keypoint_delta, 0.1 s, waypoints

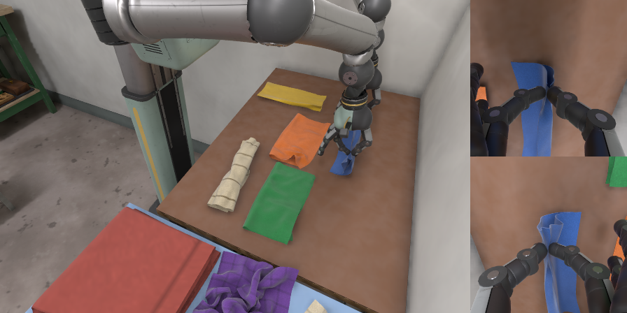R 318 544 576, 18 98 -10, -88 21 44, 0, tips 0 -10 145, 23 78 145, 0 7 147, -23 78 145. L 416 544 773, 19 98 -9, 87 -21 -45, 0, tips 0 7 145, 23 -78 145, 0 -11 146, -23 -79 145. Base. Camera 1429, -1 70 71, 100 2 0

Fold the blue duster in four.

R520525488502499501502499501t500517492i500500500m500475486r500500500 L521524489500501500500501500t500487494i500500500m500519491r500499500 B500500500
